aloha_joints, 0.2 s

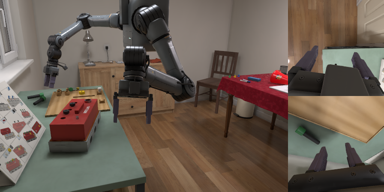R joints 95 50 -120 96 -46 -3 101, 550 -276 142, 25 18 -95, -56 83 0, 50. L joints -25 18 41 134 46 -108 9, 221 595 228, 16 41 -90, 98 -19 9, 94. Torso joints 575. Base. Camera 379 1214 511, -29 -91 -31, -95 30 1
[-0.444, 0.310, 0.715, 2.342, 0.808, -1.882, 0.156, 1.00, 1.649, 0.868, -2.092, 1.674, -0.800, -0.052, 1.759, 0.53, 0.575, 0.000, 0.000, 0.000]

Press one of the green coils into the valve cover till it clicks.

[-0.444, 0.306, 0.713, 2.340, 0.809, -1.876, 0.154, 1.00, 1.628, 0.927, -2.142, 1.568, -0.655, 0.073, 1.493, 0.53, 0.577, 0.000, 0.000, 0.000]
